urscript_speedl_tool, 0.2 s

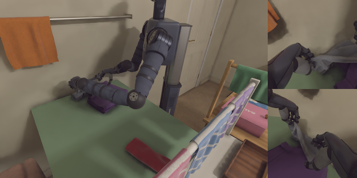R -206 499 897, -38 92 -4, -87 -34 35, 59, tips 15 10 124, 21 83 126, 4 84 125, -13 84 122, -28 86 109. L -360 504 822, -21 87 45, 64 47 -61, 1, tips 17 -45 121, 21 -61 125, 4 -60 125, -12 -54 121, -28 -57 109. Base. Camera 1441, 1 53 85, 100 -3 0

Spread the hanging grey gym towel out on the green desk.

speedl(in_tool([-0.015, 0.075, 0.092, 0.08, 0.01, 0.35]), a=5) # right
rq_move(114) # right
set_thumb([-0.001, 0.022, 0.000]) # right
set_index([0.000, -0.008, 0.000]) # right
set_middle([0.000, -0.003, 0.000]) # right
set_ring([0.000, -0.017, 0.000]) # right
set_little([0.004, -0.020, 0.000]) # right
speedl(in_tool([0.000, 0.000, 0.000, 0.00, 0.00, 0.00]), a=5) # left
rq_move(255) # left
set_thumb([0.000, 0.000, 0.000]) # left
set_index([0.000, 0.000, 0.000]) # left
set_middle([0.000, 0.000, 0.000]) # left
set_ring([0.000, 0.000, 0.000]) # left
set_little([0.000, 0.000, 0.000]) # left
set_base([0.000, 0.000, 0.00])
